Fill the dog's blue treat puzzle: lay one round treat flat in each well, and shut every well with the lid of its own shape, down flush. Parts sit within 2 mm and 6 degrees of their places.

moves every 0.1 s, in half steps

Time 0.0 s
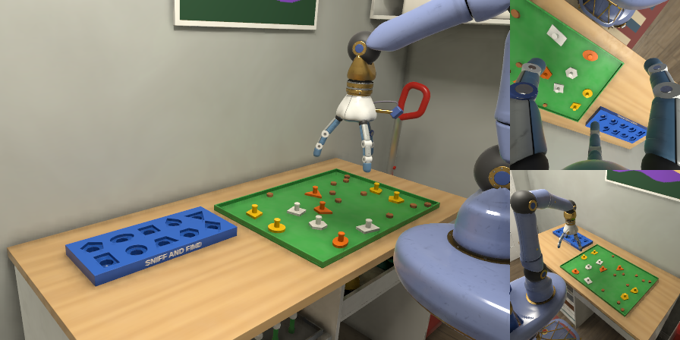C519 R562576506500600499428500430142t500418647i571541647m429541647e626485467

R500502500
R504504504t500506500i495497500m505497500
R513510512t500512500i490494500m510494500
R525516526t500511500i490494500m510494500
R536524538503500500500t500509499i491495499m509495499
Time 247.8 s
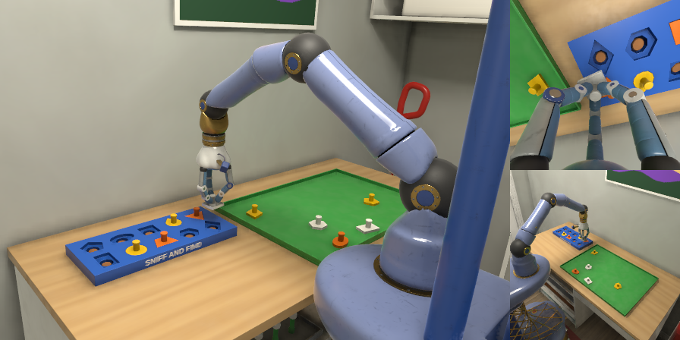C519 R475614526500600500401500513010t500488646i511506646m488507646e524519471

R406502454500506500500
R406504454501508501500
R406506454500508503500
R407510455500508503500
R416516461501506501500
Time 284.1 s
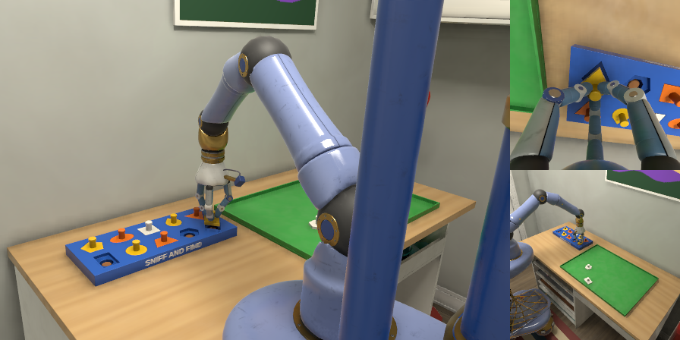C519 R478623519500600500409500459010t500487646i511506646m488507646e508520456

R507508493500502500500
R507508493
R504508499
R503510500
R503512500
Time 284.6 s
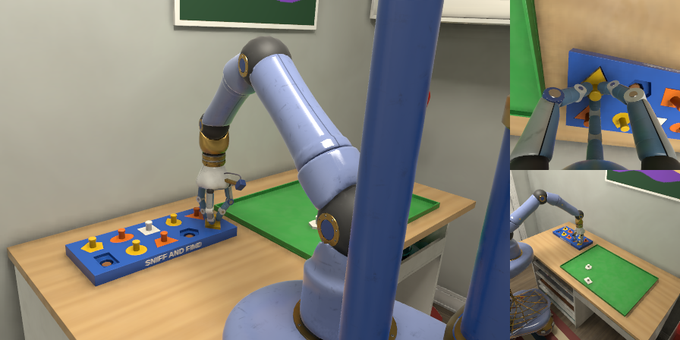C519 R478625518500600500408500460010t500487646i511506646m488507646e508520456

R503510500
R503510500
R503508500
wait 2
Rt500506498i491495496m508495496
Rt500502499i497498499m503498499
R503500500t500499500i501500500m499500500
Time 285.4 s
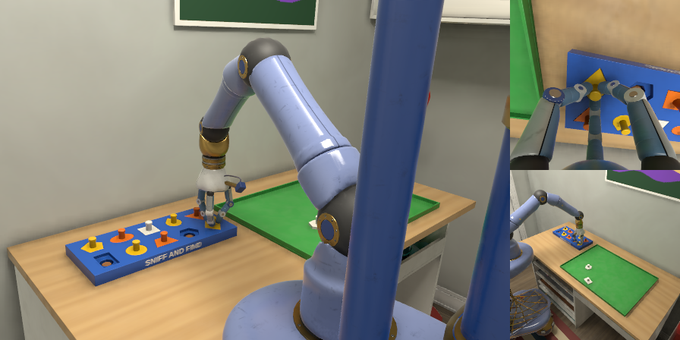C519 R478627518500600500408500460011t500487646i512507647m488507647e508521457

R503498500t500499500i501501500m499501500
R503496500t500498499i502501499m499501499
R503490500t500498499m498501499
R503484500t500494500i505503500m495503500
R504478501t500489500i509506500m491505500
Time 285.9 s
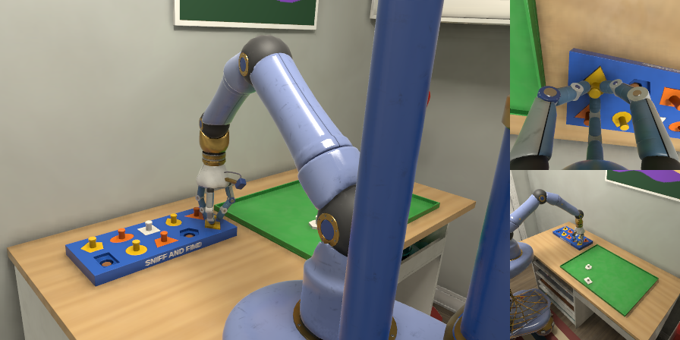C519 R478625518500600500408500460018t500483646i515508646m485509646e508519456

R514470503t500486501i512507501m488507501
R530466507
R558474512i506503500
R582484518
R598492522
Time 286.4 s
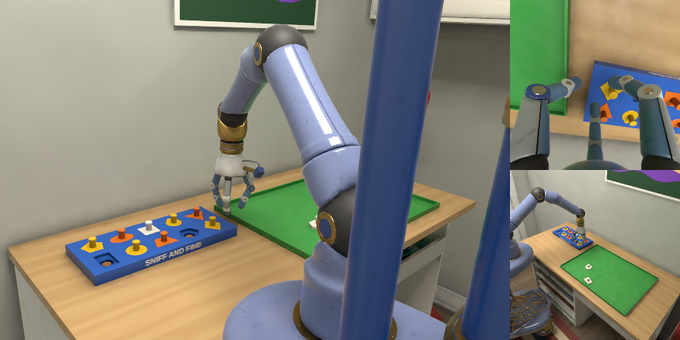C519 R492617521500600500408500460046t500469647i526515647m473515647e515515455

R609498522
R614500523
R614502523e534498511
R614502523e533502512
R614502523
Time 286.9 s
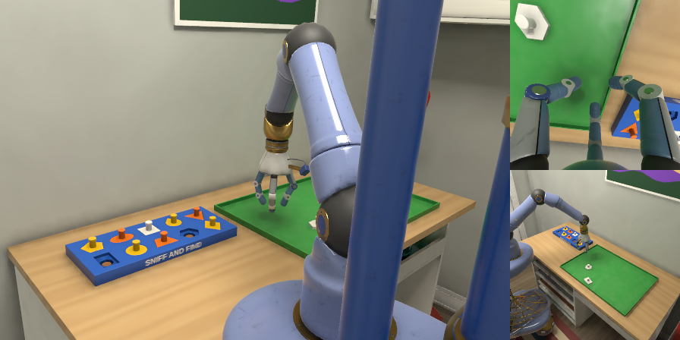C519 R521617527500600500408500460046t500469647i527515646m473515647e528513458

R614502523
R611504523499500499500
R604510522
R588516518500500500500
R567524514
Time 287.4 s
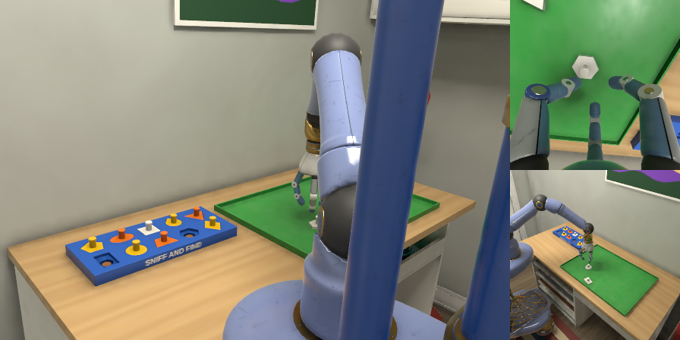C519 R545618532500600499408499460046t500469647i527515646m473515647e541517463

R545530510
R526528505
R510522501
hold
hold
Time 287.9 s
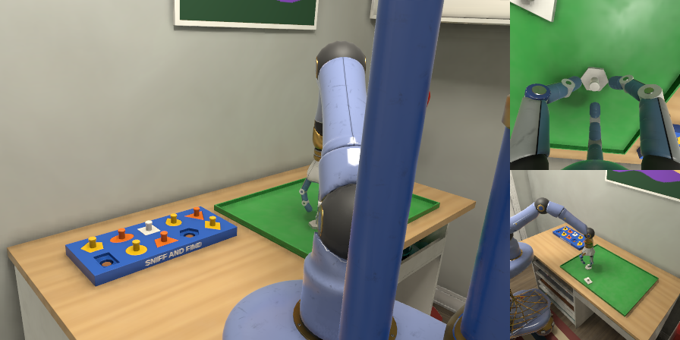C519 R551624534500600500408500460046t500469647i527515646m473515647e544521466

hold
R501512501t500503500i498499500m503498500
R501522501t500509500i493496500m508495500
R501526501t500513500i490494500m511494500
R503524500t500513500i490494500m511493500
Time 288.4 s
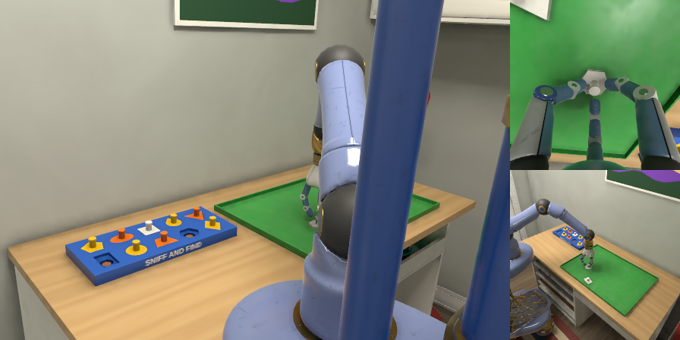C519 R551627534500600500408500460032t500477647i521512647m479512647e544523467

R501520501t500511500i489494500m511494500
R501514501t500506500i495497500m506497499
R503508500t500504500i495497500m504498499
Rt500503498i497498498m504498498
Rt500506497i493496496m508495496
Rt500508496i490494494m512493494
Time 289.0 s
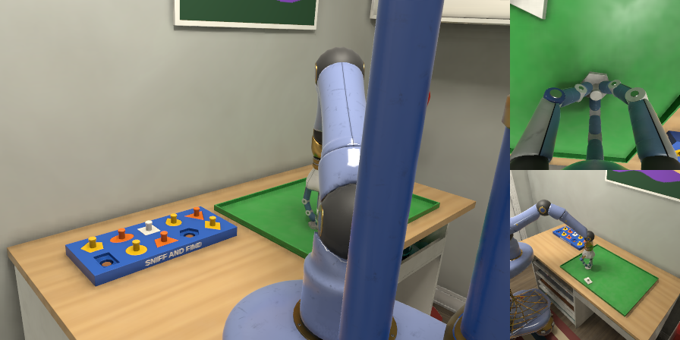C519 R551630534500600500408500460011t500488647i513507646m489507647e544524468

Rt500508496i489494494m512493494
Rt500508496
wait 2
R501492501
R501478501
R496460499
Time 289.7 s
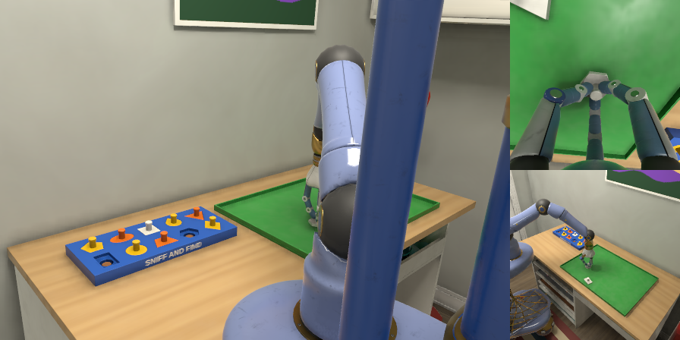C519 R551627534500600500408500460010t500488646i513507646m489506647e544523467

R486448495
R460444487500502500500
R436452480
R416468475500502500500
R406484468500502500500
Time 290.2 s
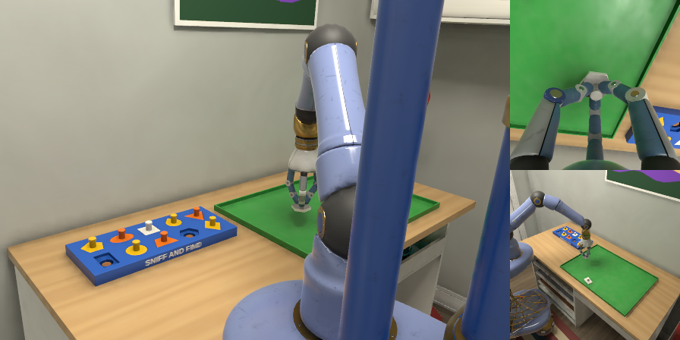C519 R535615529500600501408501461010t500488646i513507646m489506647e537513460

R399494467500504500500e434478470
R399500467e436486474
R399502467499502501500e440490476
R400502465499502501500
R399502467499504501500
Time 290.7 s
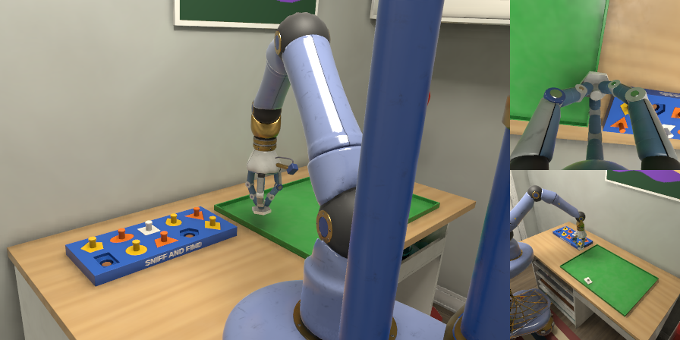C519 R507614520500600501407501464010t500488646i513507646m489506647e524509453

R399502467
R399502467499502501500
R399502467500502500500
R399504467500504500500
R402506466
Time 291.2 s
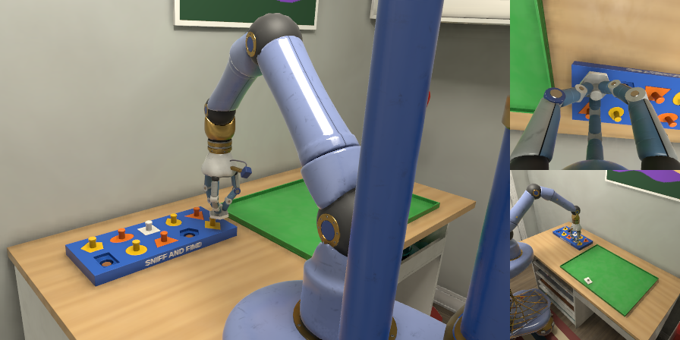C519 R480615511501600500406501467010t500488646i513507646m489506647e511510449

R410514469500502503500
R426522473500502503500
R450532483
R472536489
R487530496
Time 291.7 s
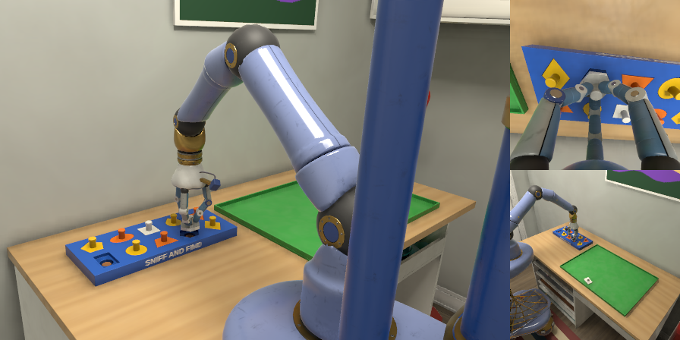C519 R464622506500600500405500468010t500488646i513507646m489506647e502515448

R499522499
hold
hold
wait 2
R503502500
R503504503500498500500
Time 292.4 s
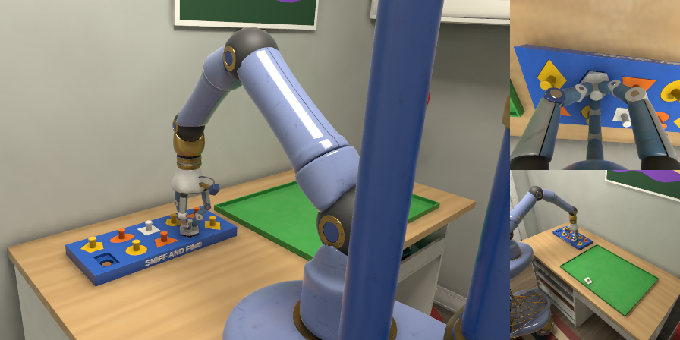C519 R464624506500600500405500468010t500488646i513507646m489506647e502516449

R503506503500496500500
R503506503500496500500
R503506500
R503506500
R503508500
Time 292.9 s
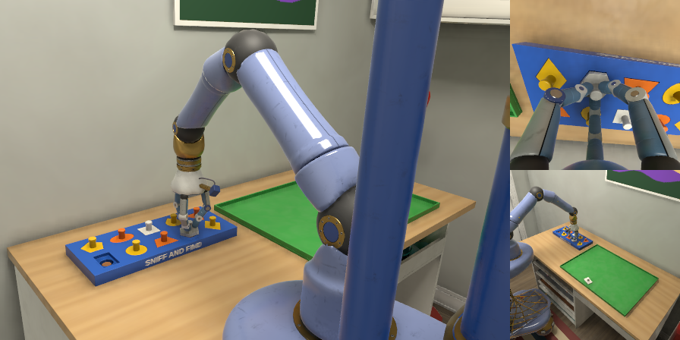C519 R464625506500600500406500466010t500488646i513507646m489506647e501517449

R503512500
R503512500
R503508500
R503506500
hold
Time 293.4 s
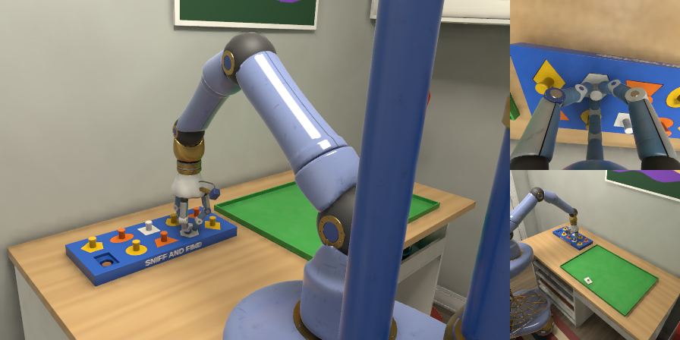C519 R464627507500600500406500466010t500488646i513507646m489506647e501518450

hold
Rt500506497i491496496m508496496
R501500499499498501500t500502499i497499499m503498499
Rt500499500i501500500m499500500
R503498500t500499500i501501500m499501500
R503496500t500498500i502501500m499501500
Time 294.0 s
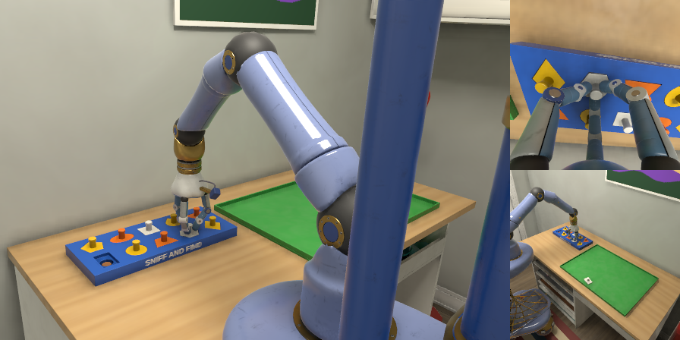C519 R464626506500600500406500465014t500486647i514508647m488507647e501518450

R503490500t500498500m498501500
R503484500t500494500i504503500m495503500
R506478500t500489500i509506500m490506500
R517470503t500485500i513508500m487508500
R533466506t500489500i509505500
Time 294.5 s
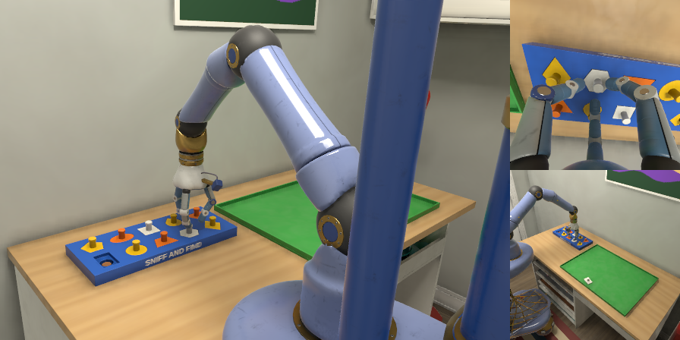C519 R466620507500600500406500465039t500472647i524514647m477513647e503515449

R558474512500498500500
R582484518
R601492522500498500500m499500499
R611496523500496500500e534484505
R615500525
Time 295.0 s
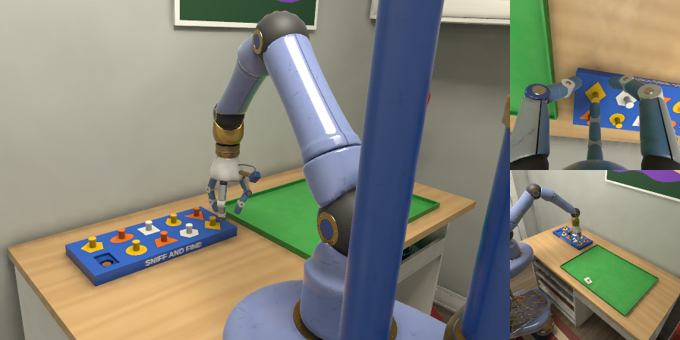C519 R490617512499600500407500462046t500469647i527515647m473515646e514509449

R614502523499496499500
R615502525499496499500
R614502523500496500500
R615502525500496500500
R615502525
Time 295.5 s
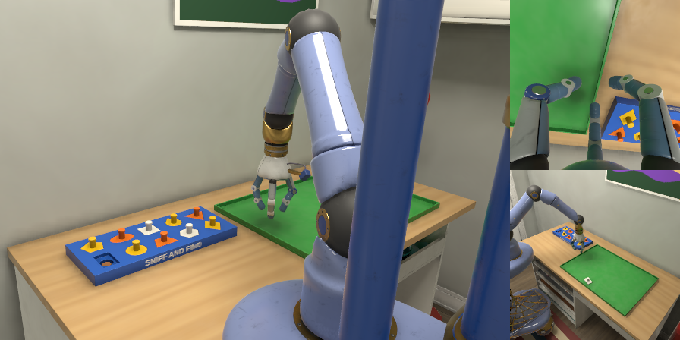C519 R520617518499600500409499459046t500469647i527515647m473515646e528508453

R612502525500498500500
R614502523500496500500
R615504525
R615504525501496499500
R614502523501496499500
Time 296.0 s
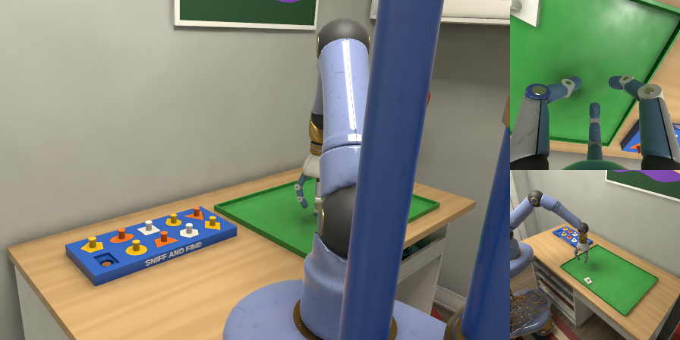C519 R549617525499600500410499456046t500469647i527515647m473515646e542511458

R615502522500496500500e534518514
R615504525500496500500e536522515
R612506525
R604510522501498499500
R589516520501498499500
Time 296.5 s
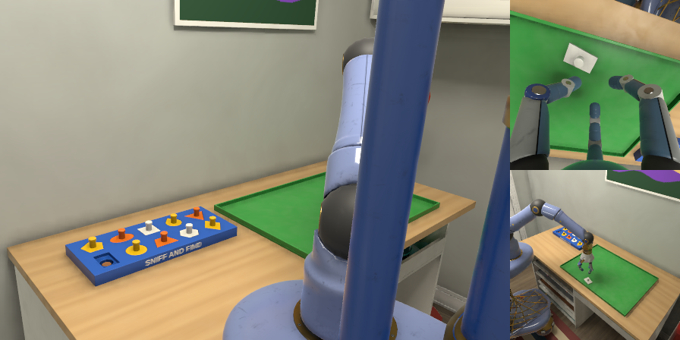C519 R578618530499600500411499454046t500469647i527515647m473515646e556519463

R567524514
R545530510501498499500
R526528505
R510522501
R501512501500500500500
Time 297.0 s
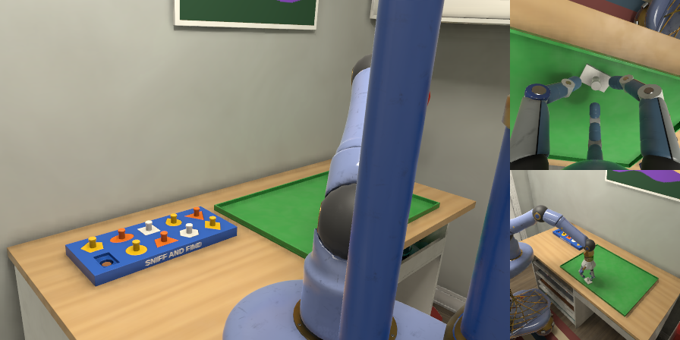C519 R586624532500600500412500452046t500469647i527515647m473515646e562525466

R501506501
hold
hold
R503512500t500506500i495497500m504498500
R503520497t500512500i490494500m509495500
R503524497t500513500i489494500m510495500
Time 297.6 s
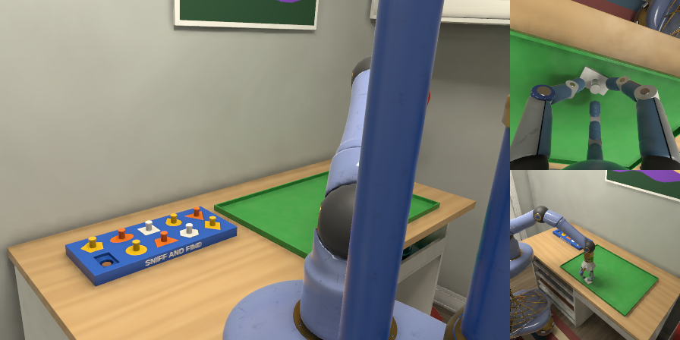C519 R586626532500600500412500452037t500475647i523513647m476514646e562526467

R503524500t500513500i489494500m510494500
R501520501t500506500m510494500
R501514501t500505500i495497500m504498500
R503508500i496497500m505497500
Rt500503498i496498498m503499498
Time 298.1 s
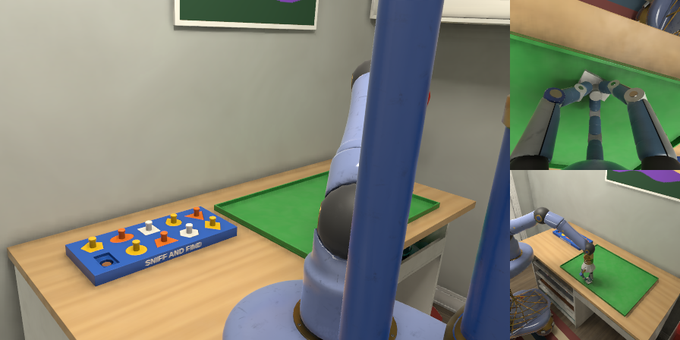C519 R586630532500600500412500453013t500487647i512507648m487507647e562528468

Rt500506497i492496495m507496496
Rt500509495i489494493m511494493
Rt500508496m510494494
hold
hold
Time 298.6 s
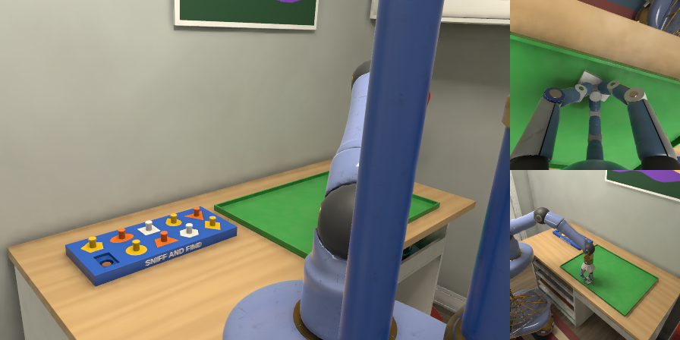C519 R586630532500600500412500453010t500488646i511507646m488507646e562528467

R501492501501500499500
R501478501
R496460499500502500500
R486446495500504500500
R462444485500510500500
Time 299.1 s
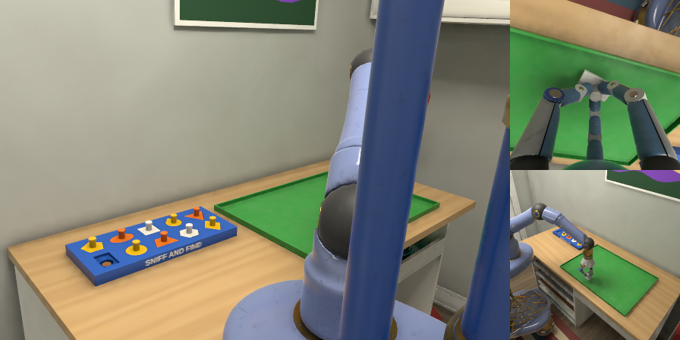C519 R583620531501600501411501455010t500488646i511507646m488507646e560523465

R437452476499516501500
R417470468499520501500
R405484464500524500500
R399494461499524501500
R400500459499524501500
